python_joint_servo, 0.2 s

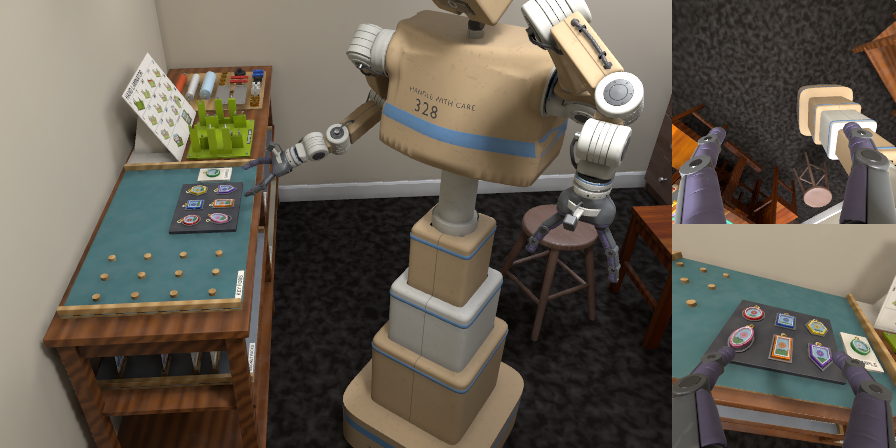R joints -46 8 24 109 21 -16 113, 175 -615 114, 57 -69 -44, -71 -69 16, 108, tips 0 -62 146, 0 62 147. L joints 141 -14 131 110 49 38 -92, 358 388 385, 0 0 -100, 0 -100 0, 126, tips 0 75 146, 0 -74 147. Torso joints 634. Base. Camera 1285 558 1070, -65 -49 -58, -59 80 -1
right.servo_j([-0.807, 0.133, 0.426, 1.894, 0.366, -0.287, 1.970])
right.gripper.move(0.108)
right.move_thumb(0.000, -0.062, 0.146)
right.move_index(0.000, 0.062, 0.147)
left.servo_j([2.465, -0.237, 2.284, 1.915, 0.858, 0.669, -1.607])
left.gripper.move(0.126)
left.move_thumb(0.000, 0.075, 0.146)
left.move_index(0.000, -0.074, 0.147)
torso.move(0.634)
base.move(0.000, 0.000, 0.000)

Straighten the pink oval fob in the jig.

right.servo_j([-0.821, 0.240, 0.396, 1.939, 0.351, -0.468, 1.813])
right.gripper.move(0.093)
right.move_thumb(0.000, -0.056, 0.146)
right.move_index(0.000, 0.051, 0.147)
